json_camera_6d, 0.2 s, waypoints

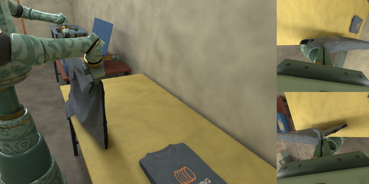R -187 -51 832, -13 52 84, 45 79 -42, 5. L -467 -305 1314, 33 94 4, 34 -8 -94, 2. Base. Camera 726, 4 -89 -45
{"right": {"position": [-0.187, -0.051, 0.832], "rotation": [0.882, -0.330, 0.336, 0.454, 0.787, -0.418], "gripper": 0.005}, "left": {"position": [-0.467, -0.305, 1.314], "rotation": [0.881, -0.324, 0.344, 0.338, -0.079, -0.938], "gripper": 0.002}, "base": [0.000, 0.000, 0.000]}

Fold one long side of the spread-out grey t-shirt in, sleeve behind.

{"right": {"position": [-0.173, -0.043, 0.845], "rotation": [0.880, -0.349, 0.322, 0.465, 0.767, -0.442], "gripper": 0.007}, "left": {"position": [-0.454, -0.297, 1.327], "rotation": [0.881, -0.341, 0.329, 0.333, -0.048, -0.942], "gripper": 0.000}, "base": [0.000, 0.000, 0.000]}
